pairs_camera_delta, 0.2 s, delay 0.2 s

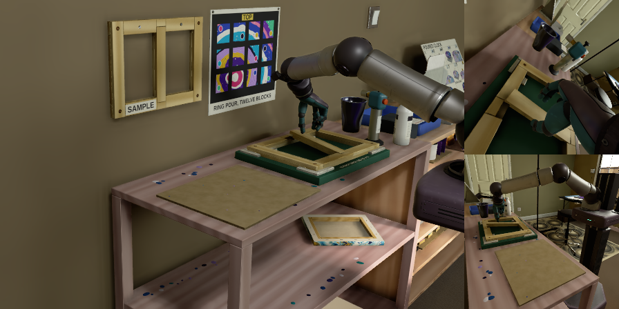R 257 -89 1902, -3 95 31, 76 -18 62, 47, tips 15 16 124, 24 77 125, 6 77 125, -10 40 66, -22 39 60. Base. Camera 584, 3 -95 -31

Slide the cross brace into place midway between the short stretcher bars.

position x=+2 y=+20 z=+10 rotation rx=-0.2 ry=+1.4 rz=+0.4 grip=-1 thumb thumb_x=+0 thumb_y=+0 thumb_z=+0 index index_x=+0 index_y=+0 index_z=+0 middle middle_x=+0 middle_y=+0 middle_z=+0 ring ring_x=+0 ring_y=+0 ring_z=+0 little little_x=+0 little_y=+0 little_z=+0 | base forward=+0 left=+0 turn_left=+0.0
